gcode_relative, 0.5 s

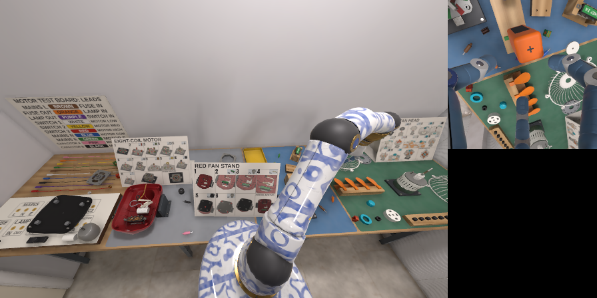R 336 -515 1070, 21 -3 -98, 52 -84 14, 69, tips 0 -43 146, 37 21 146, -37 21 147. Base. Head -15 45. Camera 19 130 1612, 68 -18 -71, -26 -97 0

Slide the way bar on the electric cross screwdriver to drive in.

G91 G1 X-8.5 Y-3.3 Z0.9 A12.1 B1.6 C-44.6 S69.2
